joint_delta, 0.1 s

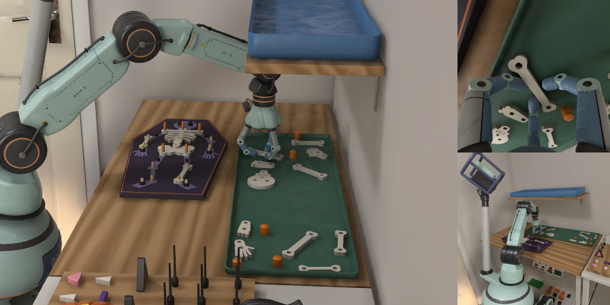R joints -23 32 69 -6 66 22, 564 228 3, 0 0 -100, 100 5 0, 31, tips 0 -23 132, 20 12 132, -20 12 132. Torso joints 28. Base. Camera 564 -1535 745, -5 92 -38, 100 5 1

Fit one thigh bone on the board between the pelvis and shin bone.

R500502501500498500491t500505500i496498500m504498500 B500500500
